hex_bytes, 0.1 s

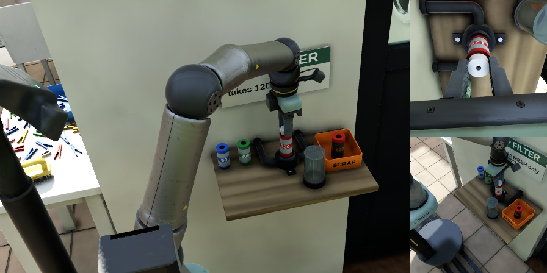R 108 828 1013, 0 100 1, 24 1 -97, 26. Camera 952, -8 63 77, 99 13 0

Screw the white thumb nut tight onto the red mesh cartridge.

8008008007F97F8ACCFFF
